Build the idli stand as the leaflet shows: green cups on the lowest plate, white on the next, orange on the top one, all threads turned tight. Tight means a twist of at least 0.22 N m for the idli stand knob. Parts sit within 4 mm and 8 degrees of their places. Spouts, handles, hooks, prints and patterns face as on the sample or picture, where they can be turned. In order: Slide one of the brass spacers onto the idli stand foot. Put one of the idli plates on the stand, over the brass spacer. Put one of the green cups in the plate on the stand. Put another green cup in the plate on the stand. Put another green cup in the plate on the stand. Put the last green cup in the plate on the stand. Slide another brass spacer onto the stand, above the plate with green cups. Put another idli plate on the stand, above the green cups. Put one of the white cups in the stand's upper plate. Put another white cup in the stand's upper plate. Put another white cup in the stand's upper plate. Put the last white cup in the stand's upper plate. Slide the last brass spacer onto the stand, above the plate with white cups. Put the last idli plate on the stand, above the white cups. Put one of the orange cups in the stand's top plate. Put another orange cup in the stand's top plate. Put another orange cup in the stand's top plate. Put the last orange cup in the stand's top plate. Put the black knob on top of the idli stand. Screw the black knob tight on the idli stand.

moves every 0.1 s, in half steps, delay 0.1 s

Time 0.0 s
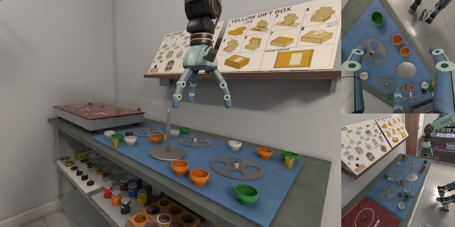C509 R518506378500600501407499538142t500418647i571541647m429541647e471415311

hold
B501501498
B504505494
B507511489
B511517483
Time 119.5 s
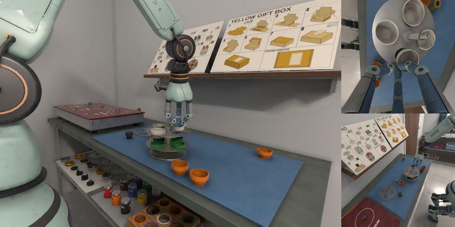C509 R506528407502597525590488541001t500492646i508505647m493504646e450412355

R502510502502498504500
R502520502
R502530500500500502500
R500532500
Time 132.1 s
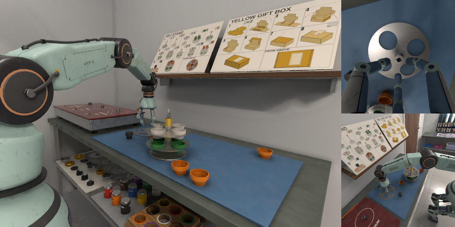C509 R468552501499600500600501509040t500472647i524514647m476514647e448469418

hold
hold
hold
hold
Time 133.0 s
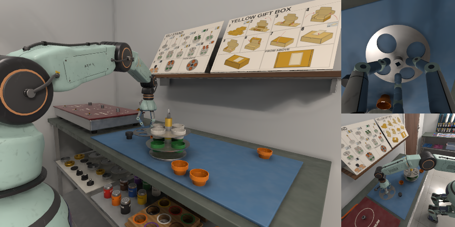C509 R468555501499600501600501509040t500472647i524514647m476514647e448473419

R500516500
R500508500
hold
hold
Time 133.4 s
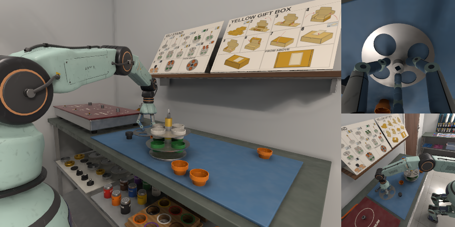C509 R468559501499600500600501509040t500472647i524514647m476514647e448475420

hold
Rt500505500i495497500m505497500
hold
Rt500505500i495497500m505497500
Rt500505500i495497500m506497500
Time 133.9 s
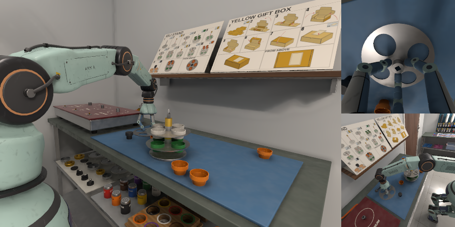C509 R468559501499600500600501509031t500476647i521512647m480511647e448475420

Rt500505500i495497500m505497500
Rt500505500i495497500m506497500
Rt500503499i495497498m505497498
Rt500510495i487493493m513493493
Rt500516492i479488487m520488487
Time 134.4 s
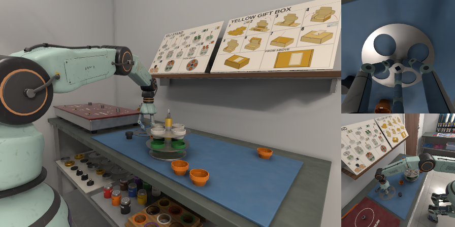C509 R468559501499600500600501509024t500480648i518510648m484509648e448475420

Rt500513494i484491491m516491491
R500492498m515491491
R500482498
R503462490
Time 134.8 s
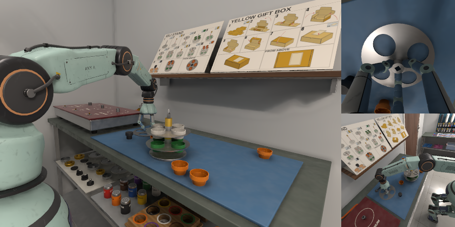C509 R468558501499600500600501509021t500481647i516509647m485509647e448475420

R510442475500502500500
R516426458500506500500t500514493i483489490m517490490
R521418446500510500500t500516492i481488488m519488488
R525420438500512500500t500517491i479487486m521487486
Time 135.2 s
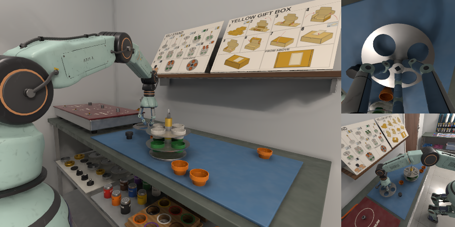C509 R470547496499600501600501507021t500481647i516509647m485509647e449462415

R528422431498512500500
R530424427498514500500i479487487
R530428427498514500500m520487487
R529430423498512500500
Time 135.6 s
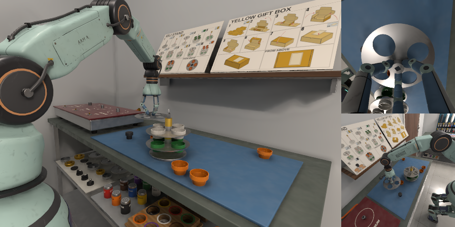C509 R475530481500600501600500497021t500481646i516509646m485509646e450442402

R531434419498512500500
R533440419498514500500
R535444417498514500500
R534450413498514500500
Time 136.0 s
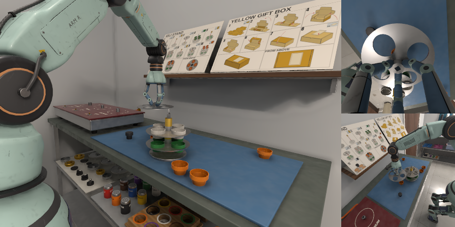C509 R482516464500600501599500487021t500481646i516509646m485509646e451428387

R536456410500514500500
R538466406500512500500
R538480404498512500500
R536498410498510500500
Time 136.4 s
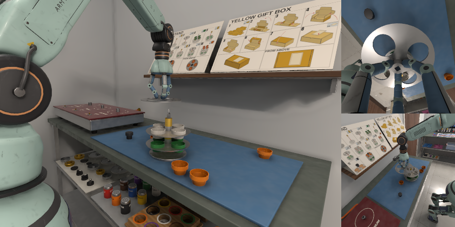C509 R489507443500600501597501477021t500481646i516509646m485509646e449417371

R533516419498508500500
R525522440
R515520463
R508514481
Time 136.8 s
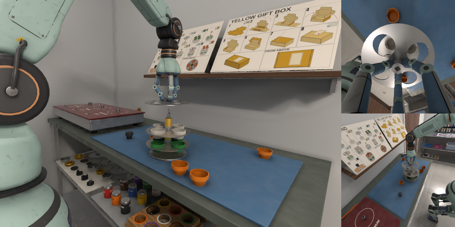C509 R496509426499600501596501471021t500481646i516509646m485509646e447413362

hold
R500500500i480487487m519486487
hold
hold
R500502500500502500500
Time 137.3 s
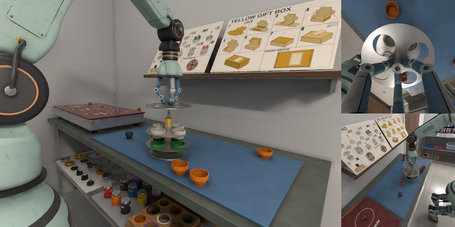C509 R497511423500600500596500471021t500481646i516509646m485508646e448413362

R502506500500504500500
R502510500500504500500
R502512500500504502500
R500510500
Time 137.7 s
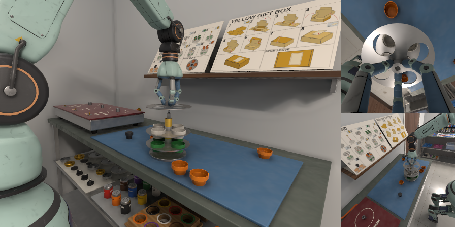C509 R497512424500600500595500469021t500481646i516509646m485508646e448413362

R500510500
R500510500
R500512500
R500510500
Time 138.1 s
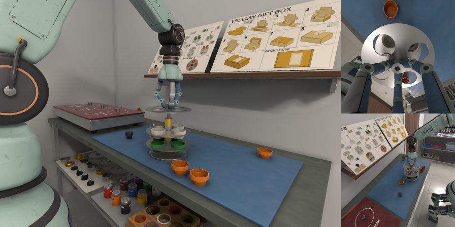C509 R497515424499600500595501468021t500480646i516509646m485508646e449414363

R500510500
R500510498
R500510498
R500510500
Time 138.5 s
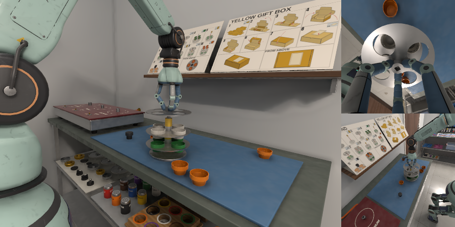C509 R497517423499600500595501468021t500480646i516509646m485508646e450414364

R500510502
R500510500
R500512500
R500512500500498500500
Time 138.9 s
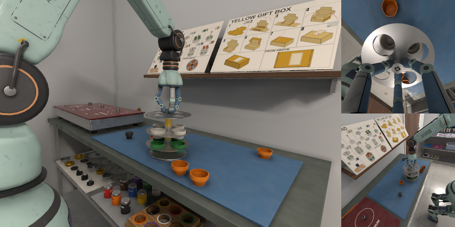C509 R497520424499600500595501468021t500480646i516509646m485508646e450415365

R500510500500496500500
R500510500i481486487m519486487
R500508500500498500500
R500504500
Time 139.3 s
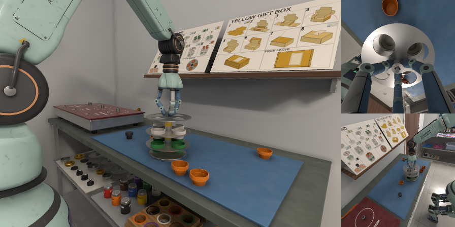C509 R497522424499600500595501470021t500480646i516509646m485508646e451416366

hold
hold
Rt500512495i487491493m512490493
Rt500503499i497498499m503498499
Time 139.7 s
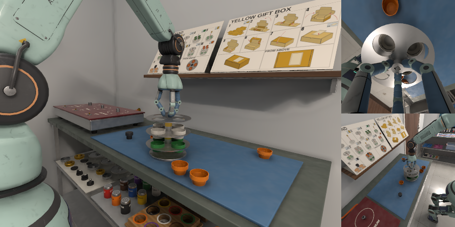C509 R497523424499600500596501471021t500480646i516508646m485508646e451416366

R500498500t500499500i501501500m499501500
R500496500t500497500i503502500m497502500
R500488500t500494499i506503499m493504499
R500476498t500480499i517510499m481511499
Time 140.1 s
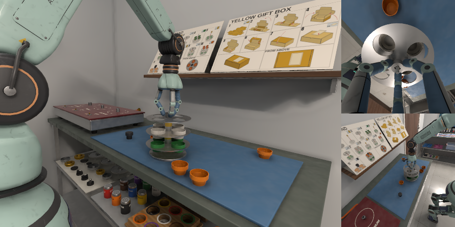C509 R497522424499600500596501471027t500477647i519510647m483510647e451416366

R505458486t500484500i515509500m484510500
R513444469500498500500t500490500i510507500m489506500
R525456444
R535480421500496500500
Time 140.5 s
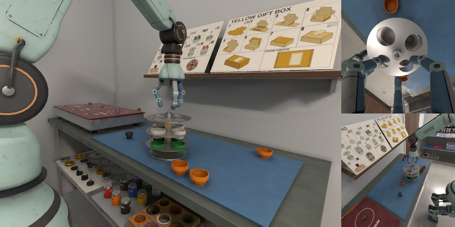C509 R499512419499600501596501472062t500461646i533519646m467519646e448413361

R540510412
R539536416500496498500
R537556420500496498500
R533566425498496500500
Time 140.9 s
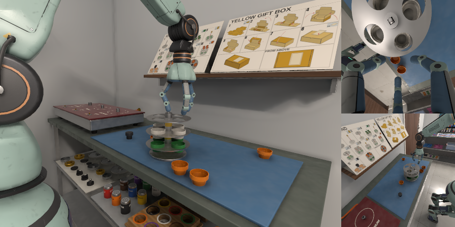C509 R507517400499600502597501474063t500461646i534520646m466519646e447411355

R530572431498496500500
R530576433500496498500
R528576435500496498500
R529578437498496498500
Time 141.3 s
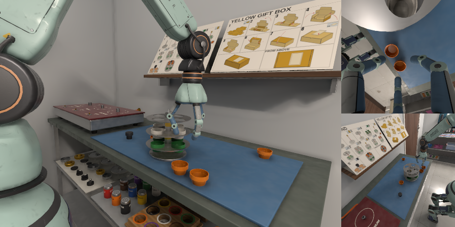C509 R514533384500600502597501477063t500461646i534520646m466519646e454413355

R527574443498496498500
R520562454
R513542467
R510526479
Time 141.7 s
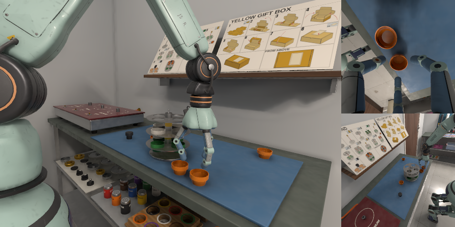C509 R519548373500600501598500479063t500461646i534520646m466519646e465418356

R505512490
hold
hold
hold
R500506502
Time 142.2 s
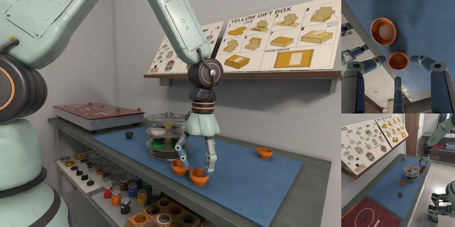C509 R520550371500600501598500479063t500460646i534520646m466519646e468420356

R500514502
R500520502
R498524500
R500522500
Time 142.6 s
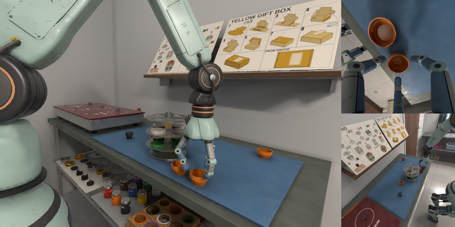C509 R520553371500600500598500479063t500460646i534520646m466519646e470421357

R500516500
hold
hold
hold
Rt500505500i496498500m504498500
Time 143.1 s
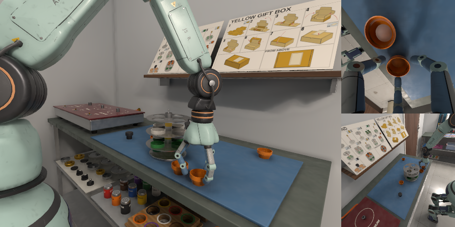C509 R520556371500600500598500479063t500460646i534520646m466519646e472423357

hold
Ri496498500m504498500
Rt500504500i496498500m504498500
Rt500504500i496498500m504498500
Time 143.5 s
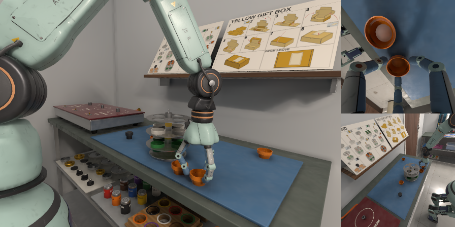C509 R520556371500600500598500479054t500465646i530518646m470517646e472423357

Rt500504500i496498500m504498500
Rt500501499i498498499m503499499
Rt500505499i494496498m507496498
Rt500508497i489493496m511494496
hold
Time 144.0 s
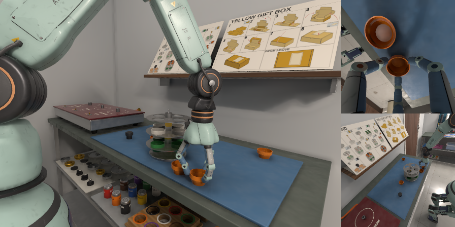C509 R520556371500600500598500479049t500468646i528516646m472516646e472423357

R500494500
R498482502
R497464508
R494442519500498500500
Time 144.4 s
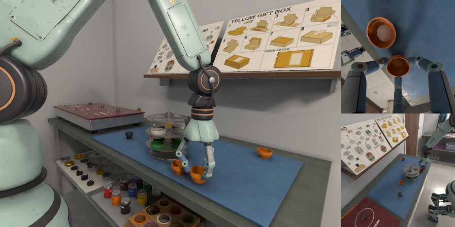C509 R520553371500600501598500479048t500468646i528516646m472516646e470422357

R491424531
R486414543500498500500
R485410554
R483414558500498502500
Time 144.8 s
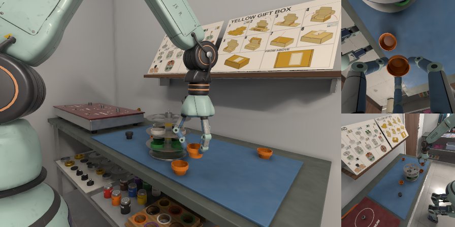C509 R517536379501600500598499481048t500468646i528516646m472516646e460415355

R481418560
R480420566500498500500
R477428574500496500500
R475442581
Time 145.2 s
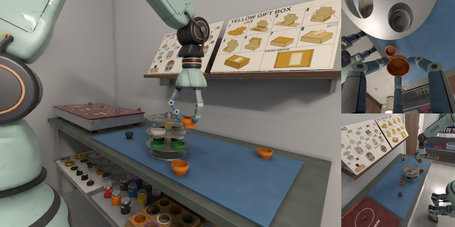C509 R513518393501600500598499482048t500468646i528516646m472516646e450411354

R473466585502498502500
R475500579
R479518562
R487520537
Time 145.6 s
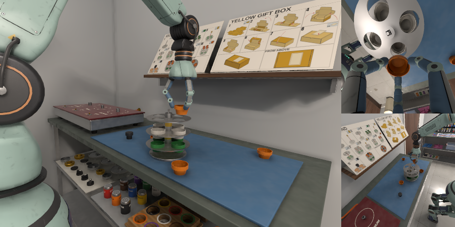C509 R508513411500600501599500484048t500468646i528516646m472516646e449412358

R495514516
R499506506
hold
R500500500
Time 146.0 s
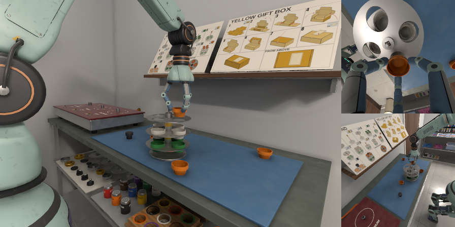C509 R507516414500600501599500484048t500468646i528516646m472516646e451414361

hold
R500504500i489495496m510493496
R500512500
R500520502502498500500
R500528500
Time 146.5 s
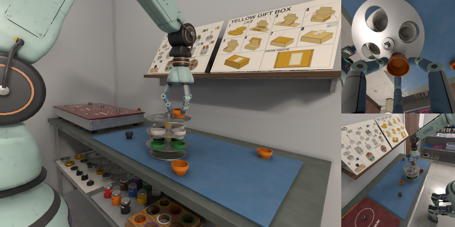C509 R507517415500600501599500484048t500468646i527516646m472515646e451414361

R500528500
R500524500
R500514500
hold
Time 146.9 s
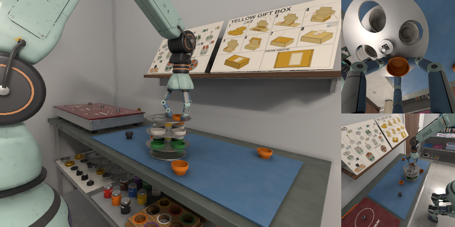C509 R507523415500600502599501484048t500468646i527516646m472515646e453415363

hold
Rt500506499i493496498m508496498
R500498500t500502499i498499499m503499499
Rt500499500i501501500m499500500
R500496500t500497500i503502500m497501500
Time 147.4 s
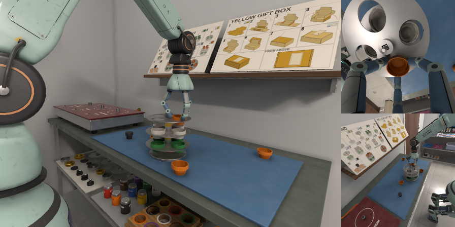C509 R507523415500600502599500484050t500467646i528517646m471516646e453415363

R500490500t500496500i503502500m496502500
R502478502
R509460511500498500500t500498500i503501500m498502500
R516446525500494500500t500498500m499502500
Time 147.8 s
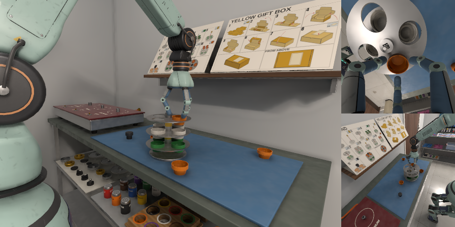C509 R507519415500600502599500485058t500463646i531519646m467517646e452415362

R527450550500484500500
R535464575498474498500
R530484592498468498500
R519502595500466500500
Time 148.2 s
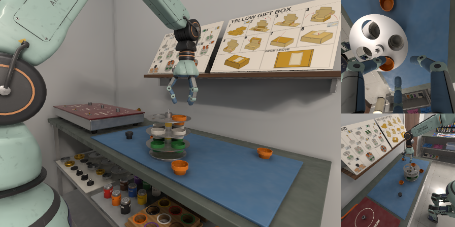C509 R513510427500600501600500499061t500461646i533519646m467519646e455418366

R492512589502464500500
R467518581502464500500i501500501
R444522569500464498500
R429528557500466498500
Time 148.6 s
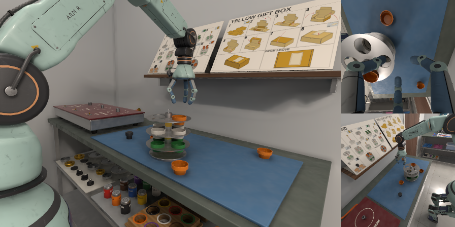C509 R510512446500600501597500526061t500461646i533519646m467519646e460426378

R422538543502466500500
R424544531502466502500
R430556522500466500500
R435570518500464500500
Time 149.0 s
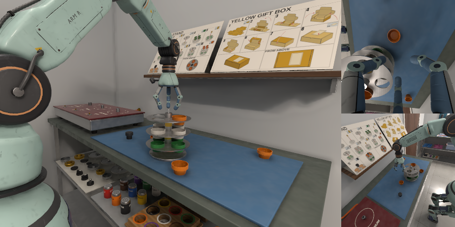C509 R494521456500600501586499550061t500461646i534519647m467519646e456427384

R449580513500466500500
R463586507500468500500
R476580504500476502500
R486568501500486502500
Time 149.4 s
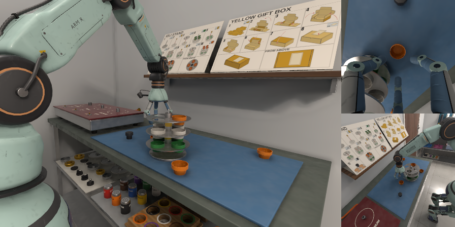C509 R483539458500600501571499570061t500461646i534519647m467519646e454431389

R494552501500492500500
R498536500
R500520500
hold
